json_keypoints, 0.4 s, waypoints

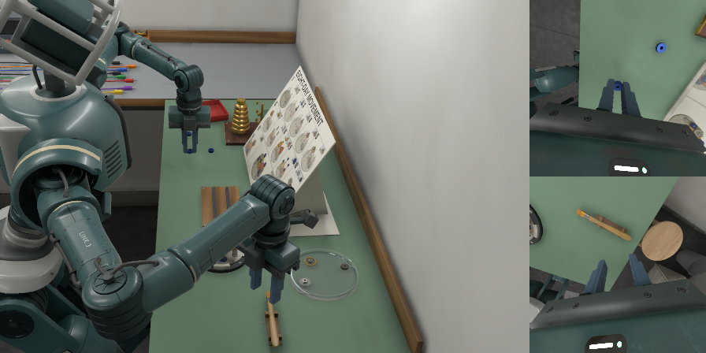R 400 -369 141, 0 0 -100, 56 -83 0, 40. L 318 296 56, 0 -1 -100, 100 -7 0, 14. Base. Camera 201 -1179 935, 18 82 -55, 98 -19 5
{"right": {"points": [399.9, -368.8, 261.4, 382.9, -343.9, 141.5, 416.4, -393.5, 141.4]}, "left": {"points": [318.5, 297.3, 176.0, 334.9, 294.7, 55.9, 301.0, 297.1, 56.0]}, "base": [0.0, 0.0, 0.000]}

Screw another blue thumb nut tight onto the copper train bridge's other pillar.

{"right": {"points": [400.1, -369.0, 261.3, 383.1, -344.1, 141.4, 416.6, -393.7, 141.2]}, "left": {"points": [320.8, 211.1, 204.3, 332.3, 215.0, 84.2, 307.6, 204.6, 84.5]}, "base": [0.0, 0.2, 0.000]}
